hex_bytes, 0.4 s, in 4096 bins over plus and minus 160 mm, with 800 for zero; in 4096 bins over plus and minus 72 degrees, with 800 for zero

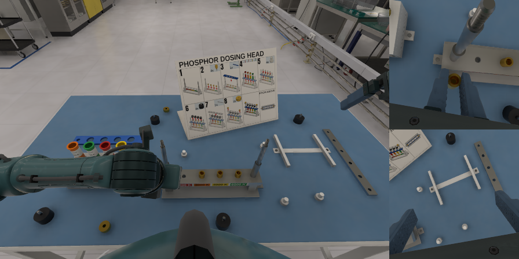R 399 247 322, 9 87 49, 99 0 -17, 110. L -82 422 251, 4 88 48, 100 1 -10, 17. Base. Head 0 45. Camera 548, 0 70 71, 100 0 0

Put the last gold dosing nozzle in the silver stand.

8008008008008008000009229D194978C95288FFFF800800800800800
